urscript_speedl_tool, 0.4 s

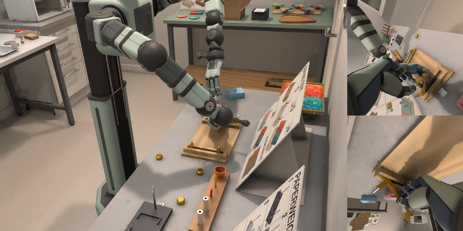R 141 638 1107, 35 3 94, -51 85 16, 5, tips 12 29 104, 18 46 105, 3 46 106, -11 45 102. L 122 550 1130, 24 97 -10, 40 0 92, 26, tips 12 -20 104, 18 -59 106, 3 -59 105, -11 -59 102. Base. Camera 700, -3 49 87, 100 7 0

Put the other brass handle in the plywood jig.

speedl(in_tool([0.010, 0.007, 0.000, 0.01, -0.01, -0.01]), a=5) # right
rq_move(255) # right
set_thumb([0.000, 0.000, 0.000]) # right
set_index([0.000, 0.000, 0.000]) # right
set_middle([0.000, 0.000, 0.000]) # right
set_ring([0.000, 0.000, 0.000]) # right
speedl(in_tool([0.002, -0.014, 0.014, 0.00, 0.00, 0.00]), a=5) # left
rq_move(173) # left
set_thumb([0.000, 0.000, 0.000]) # left
set_index([0.000, 0.000, 0.000]) # left
set_middle([0.000, 0.000, 0.000]) # left
set_ring([0.000, 0.000, 0.000]) # left
set_base([0.000, 0.000, 0.000])
